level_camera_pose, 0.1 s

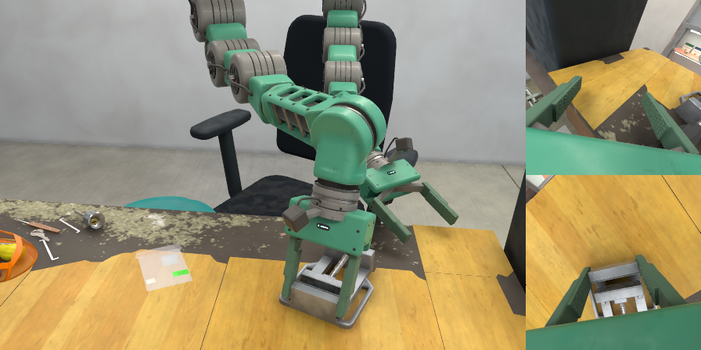R 72 470 536, -17 94 -30, -87 0 50, 72. L 287 465 726, 47 32 -82, -87 0 -50, 104. Base. Camera 496, 0 45 89, 100 0 0
R518618384483594470413500550072 L572616431547532418413500450104 B500500500

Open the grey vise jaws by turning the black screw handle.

R518619385483594471414500550062 L560612439548532418413501450104
